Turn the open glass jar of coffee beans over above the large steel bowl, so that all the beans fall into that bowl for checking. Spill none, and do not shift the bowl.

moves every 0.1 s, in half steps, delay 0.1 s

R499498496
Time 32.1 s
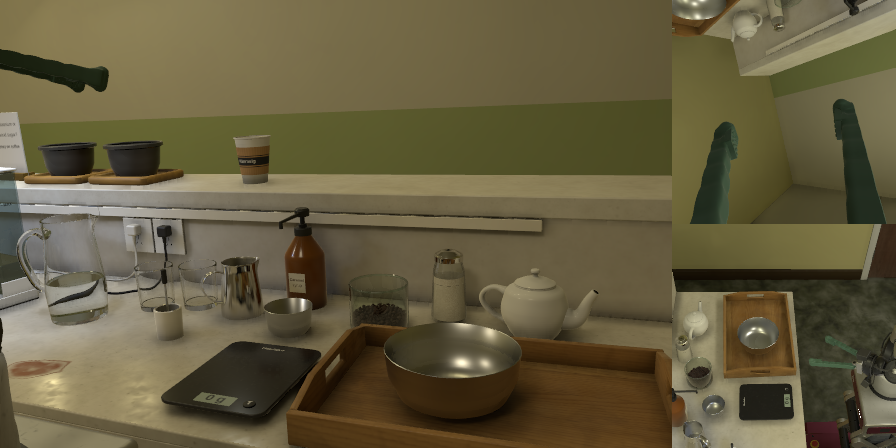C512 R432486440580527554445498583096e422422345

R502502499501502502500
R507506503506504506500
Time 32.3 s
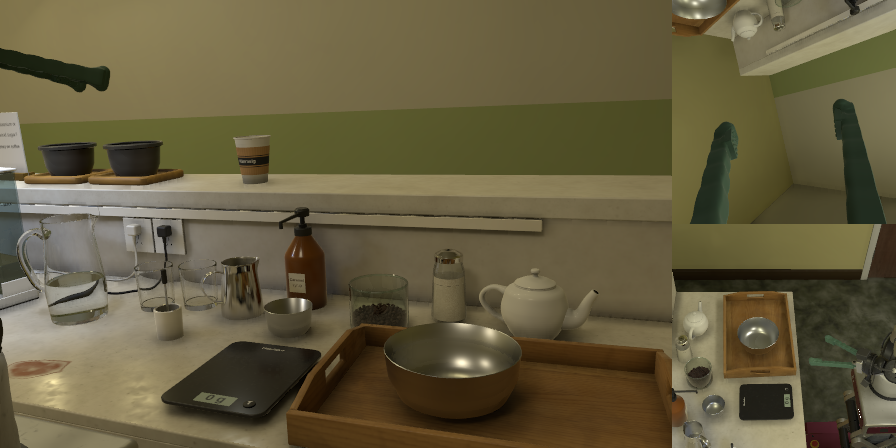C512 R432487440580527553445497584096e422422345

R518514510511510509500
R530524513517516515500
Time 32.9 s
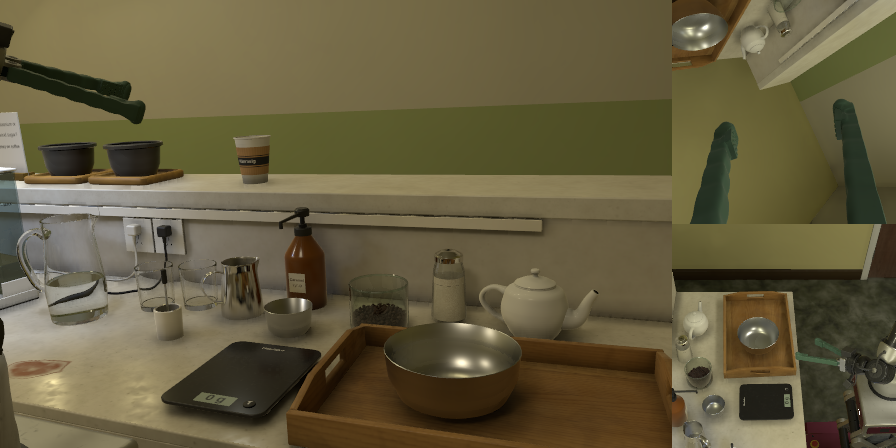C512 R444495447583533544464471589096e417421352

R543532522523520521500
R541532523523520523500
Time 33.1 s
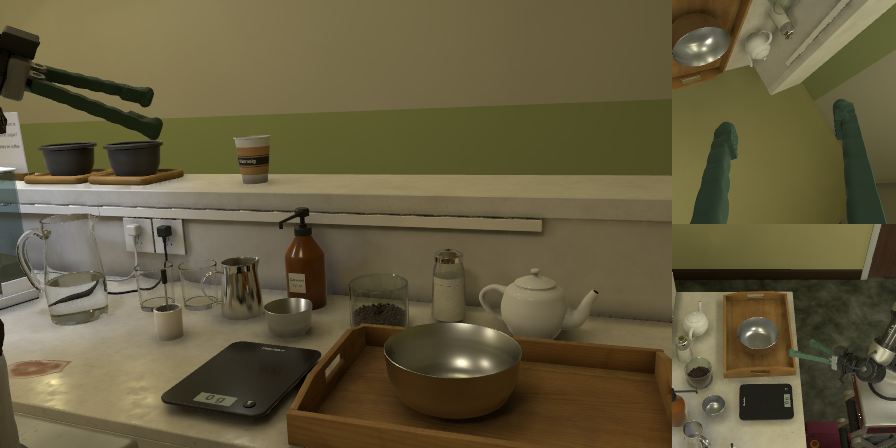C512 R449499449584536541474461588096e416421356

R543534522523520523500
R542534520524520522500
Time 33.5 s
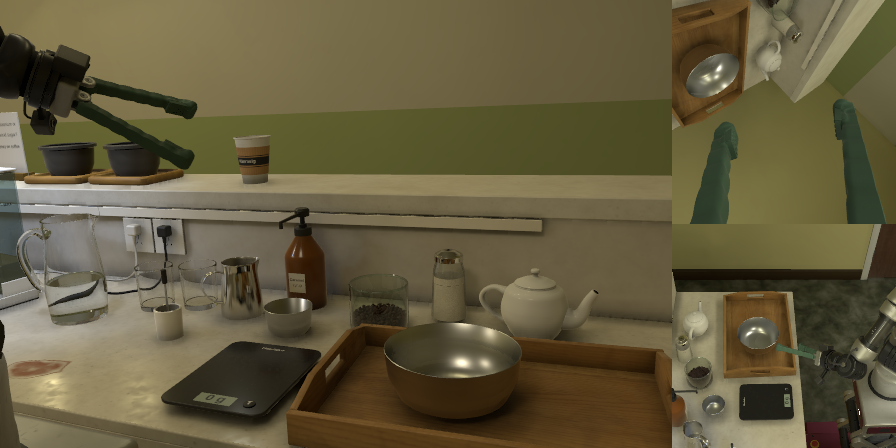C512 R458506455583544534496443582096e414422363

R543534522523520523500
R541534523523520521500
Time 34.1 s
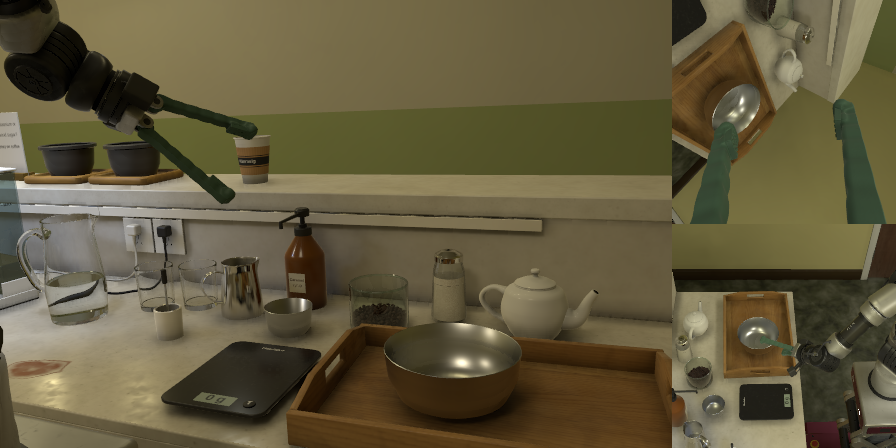C512 R473518463578556528530428563088e413424375

R539534522524520522500
R540534524524520522494
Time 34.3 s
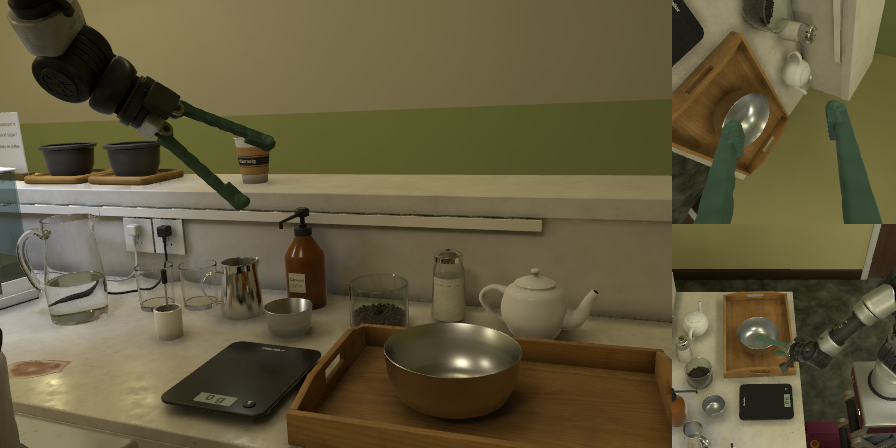C512 R477522466575560527541426553083e413425380

R540532524523520521500
R540536521524520522494
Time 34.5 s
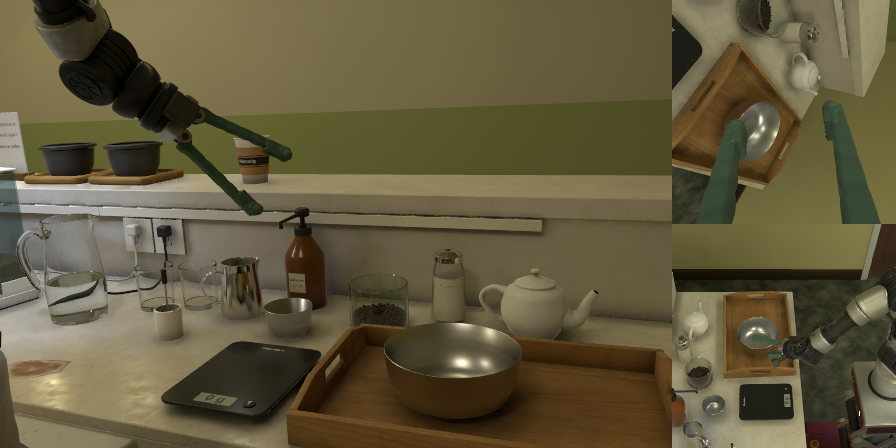C512 R482525469572564526550425543077e414426384

R540536521523520523500
R540536524523520523494
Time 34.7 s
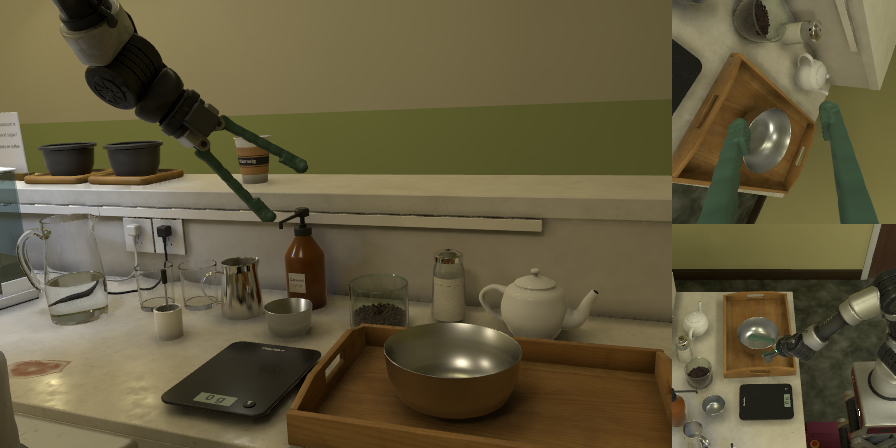C512 R487529472568568526560427533071e416427388

R538534525523520521500
R539536522523520521494
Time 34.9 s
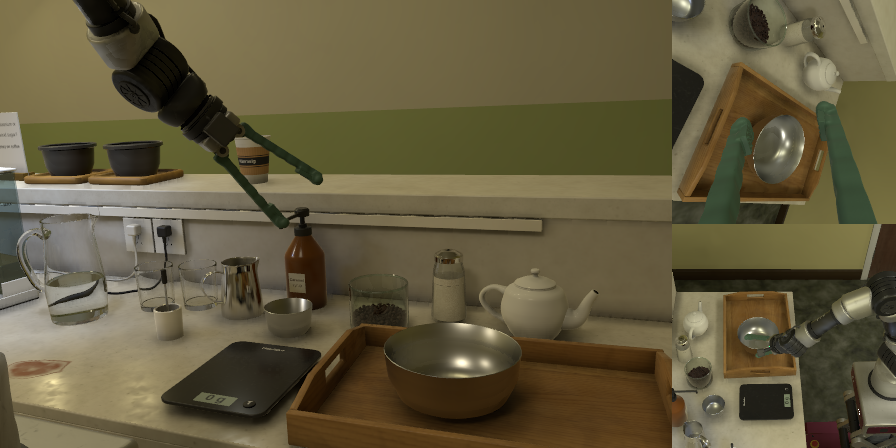C512 R491533475565571527568430522065e418429393

R538536521523520521500
R539536522524522522494
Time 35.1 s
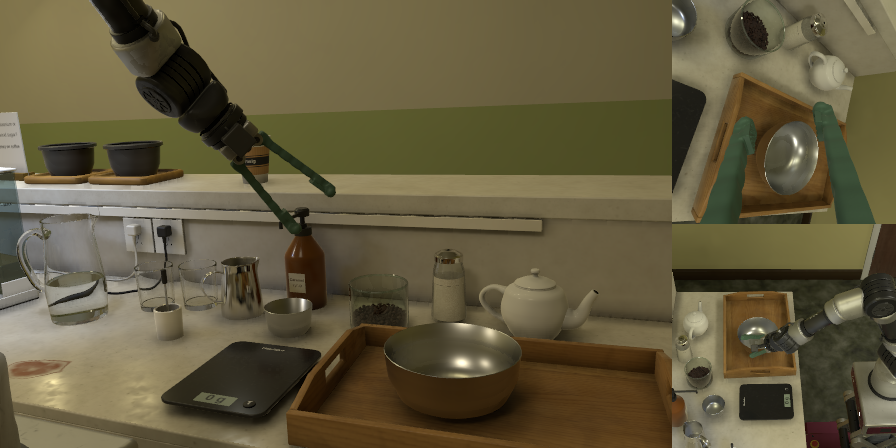C512 R495537478561574528575434510059e420431398

R535536525524520522500
R537538523524520522494
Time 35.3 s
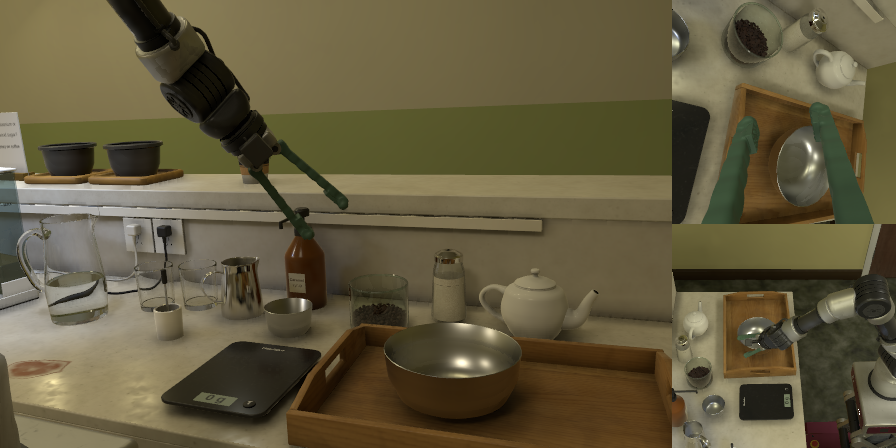C512 R500541481557576530580441498053e424434402

R537538523523520521500
R536538526524520522497
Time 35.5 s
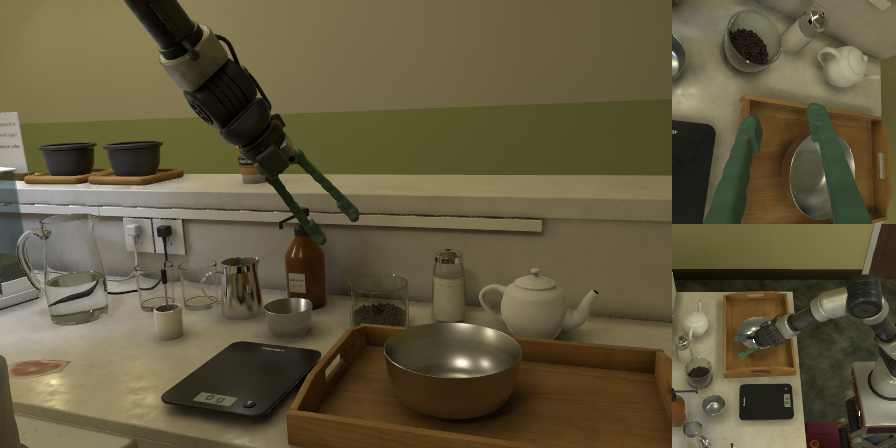C512 R504546484553578532584448487047e428436405

R534538526524520522500
R534538523523520521500
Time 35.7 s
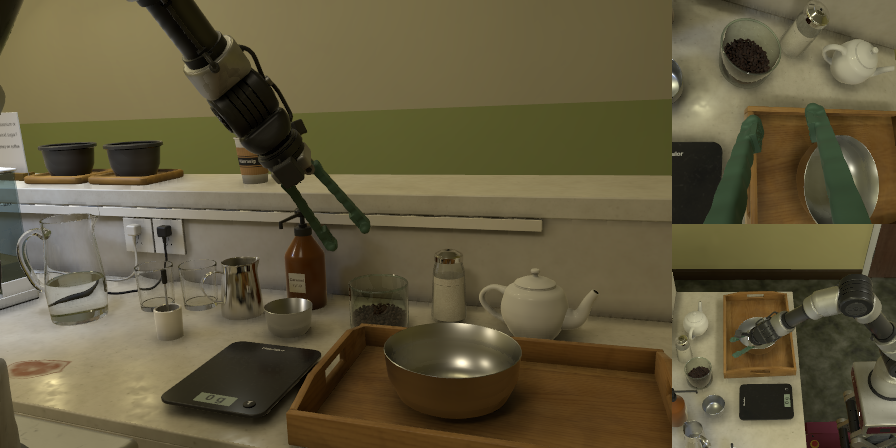C512 R508550488549580535587457476044e434439408

R534540526523520521500
R530540528523520521500
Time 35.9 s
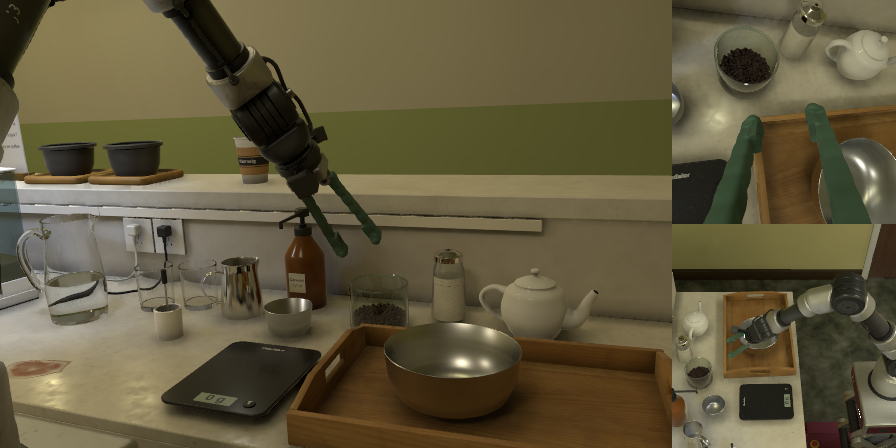C512 R512554491546580538588466466044e440442410

R529540526524520522500
R529540526524520522500
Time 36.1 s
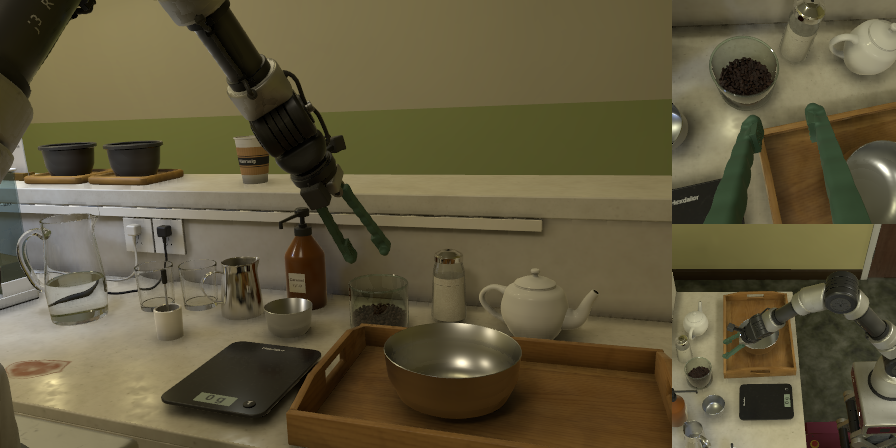C512 R515559494542581541587477457044e447446411

R528540525523520521500
R523538523522518519500
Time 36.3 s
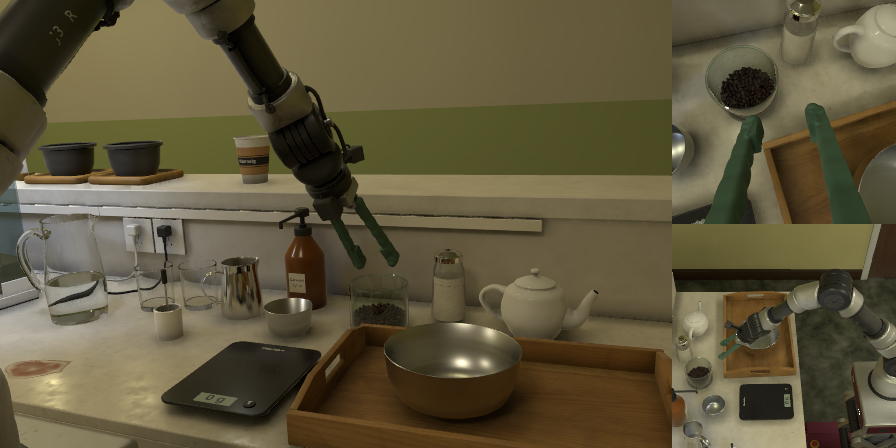C512 R519563497539580545585488449044e454449412

R516530521517514515500
R509520511511508509500
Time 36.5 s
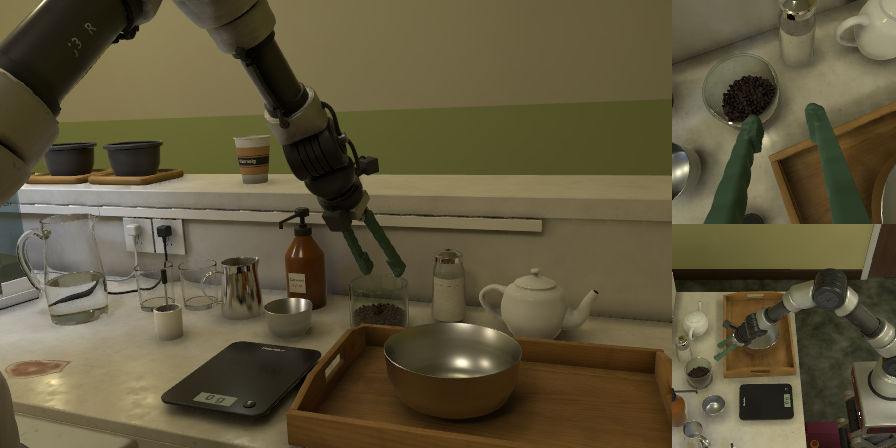C512 R521567500537580548582497443044e459453413

R503508505508504504500
hold
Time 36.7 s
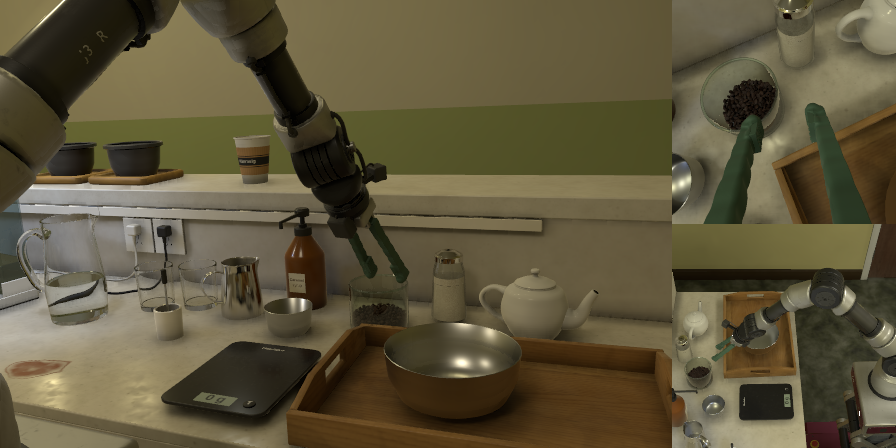C512 R522568501536579550581500442044e461454413

R496500498500500500500
hold
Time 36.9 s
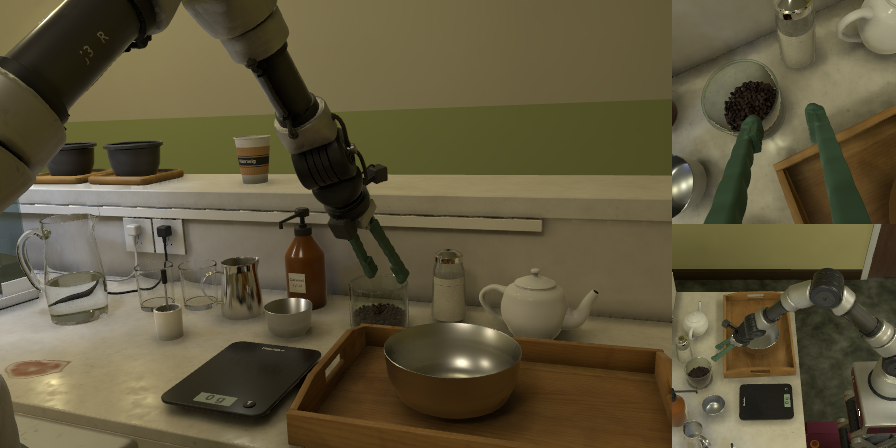C512 R522569501536579550581500441044e461454413

hold
R501502504
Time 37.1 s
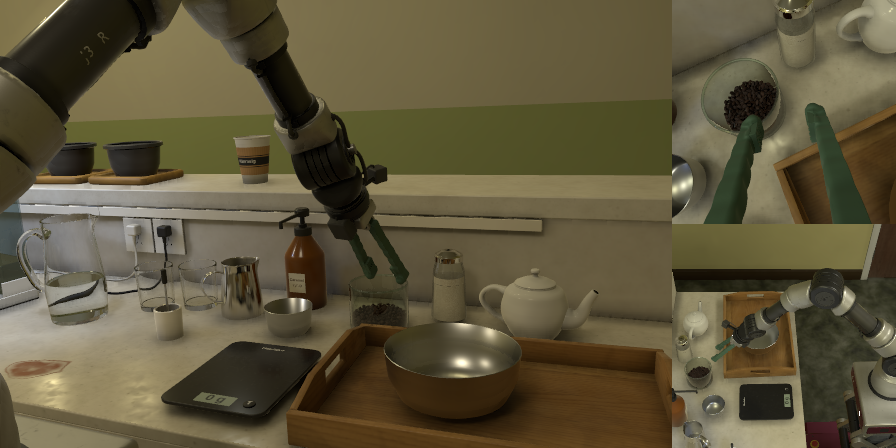C512 R522569501536579550581500441044e461454413

R505508516
R512526528
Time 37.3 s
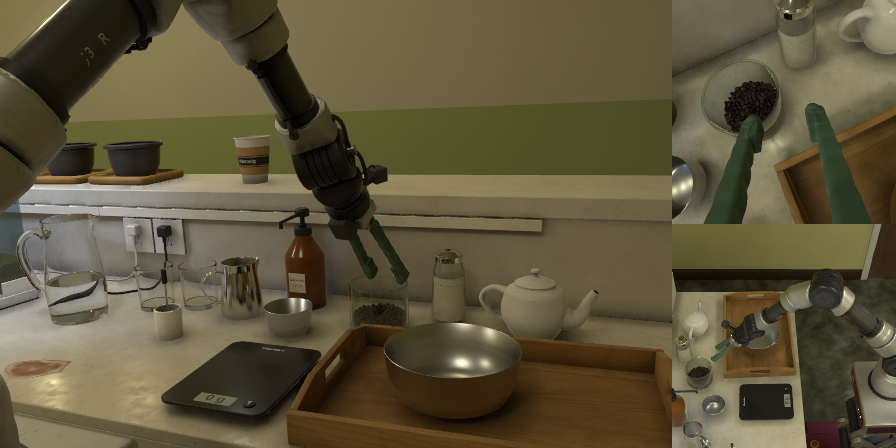C512 R522570503536579550581500441044e461456414

R518544538
R522552541502498499500
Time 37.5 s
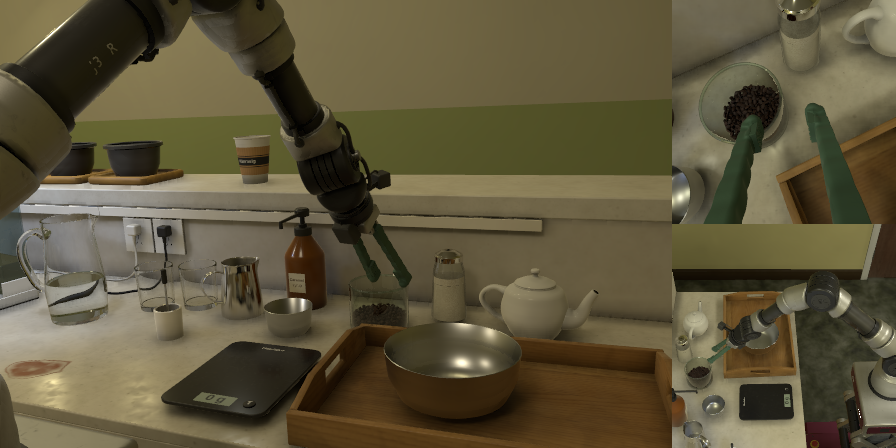C512 R525574507536579549581500442044e464461418

R520548534
R519540526
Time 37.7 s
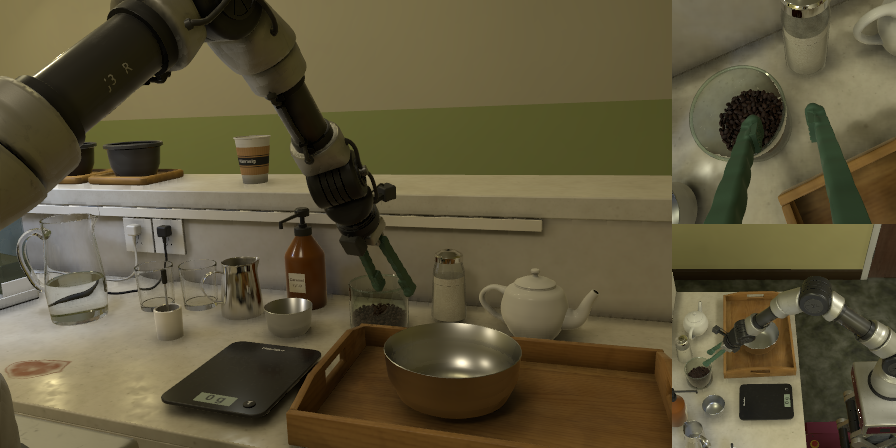C512 R527580511535579550582500442044e467467421

R515532519
R512524514
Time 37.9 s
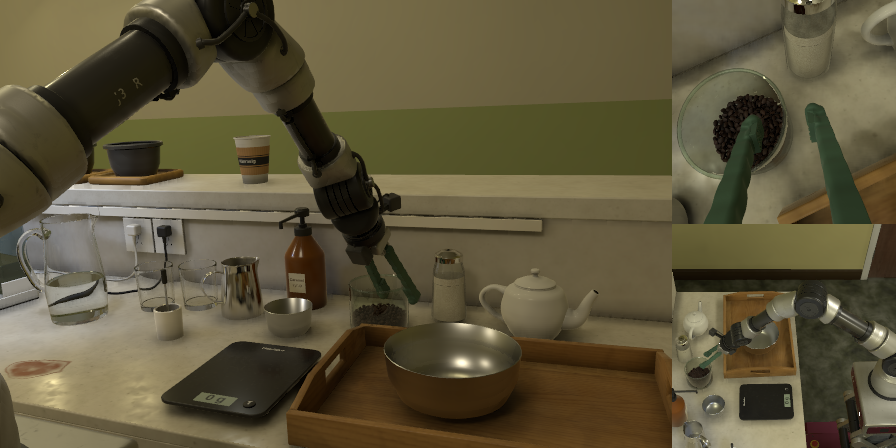C512 R529584514535579550582500442044e468471423

R506516508
R501508502
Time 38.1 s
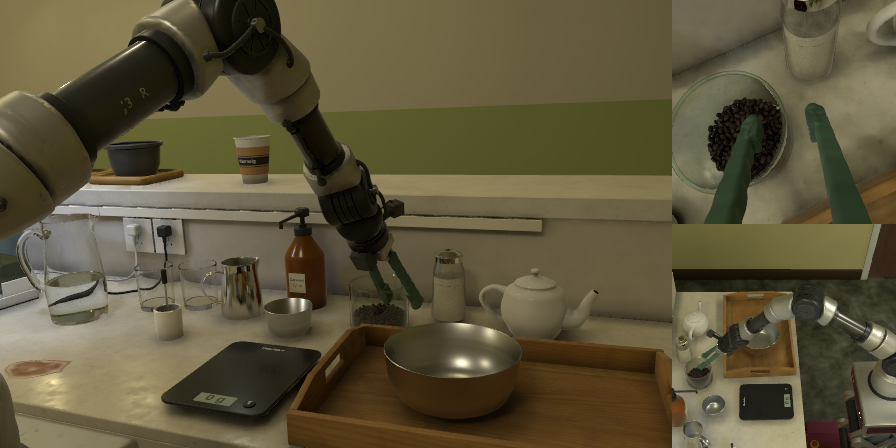C512 R530586515535579550582500442044e469474425

R499502498500500500500
hold
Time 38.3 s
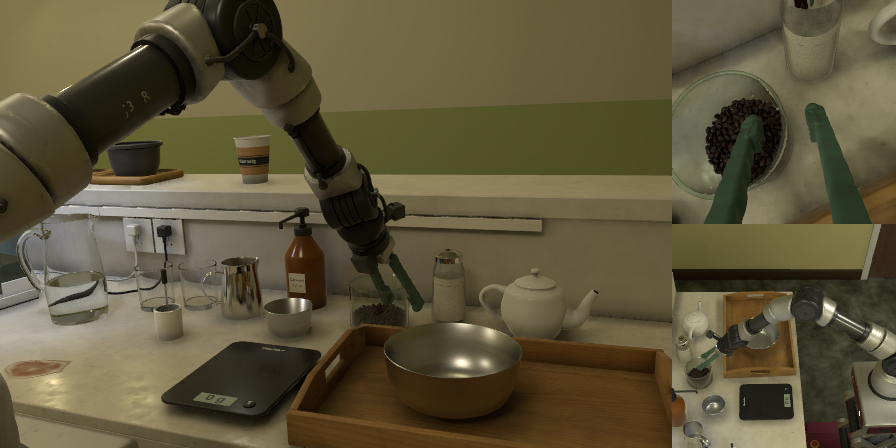C512 R530586516535579550582500442044e469474425

R498498497500500500460
R496498498500500500460
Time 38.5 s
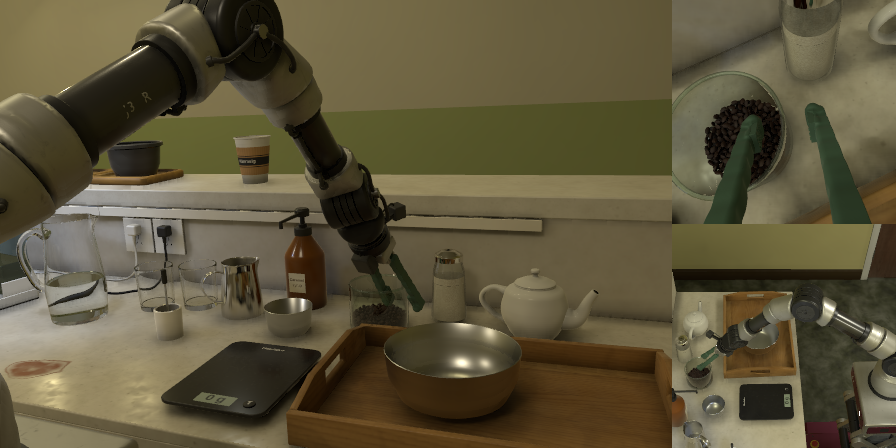C512 R530587515535579550581500442043e470474425

R496498498500500500460
R497498499500500500473
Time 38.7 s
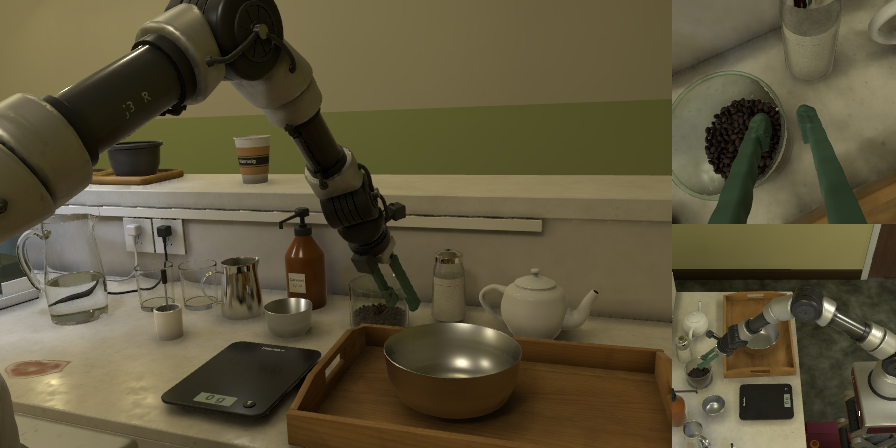C512 R530587515535579550581500442004e470474425

hold
R496496498
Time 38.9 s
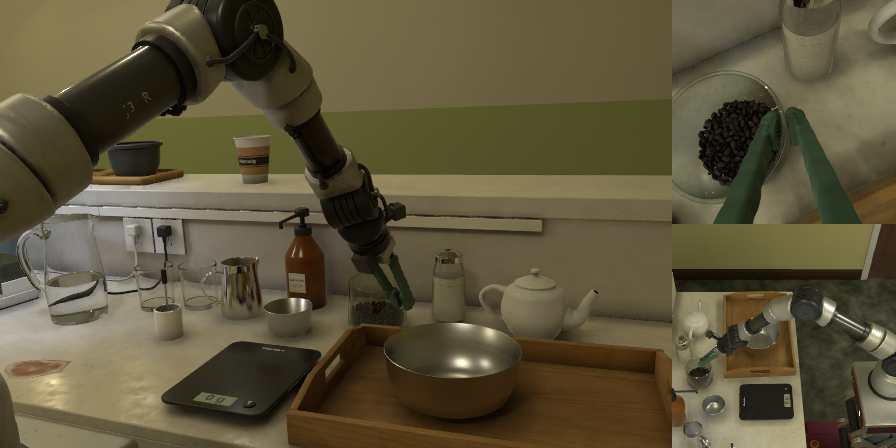C512 R530587516535579549581500442003e470475425

hold
R498490497
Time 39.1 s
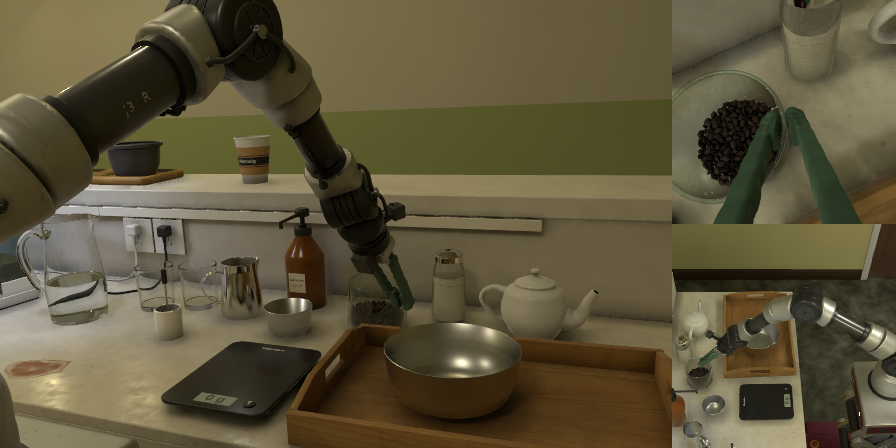C512 R530587516536579549581500442003e469474425

R498480497
R495460496
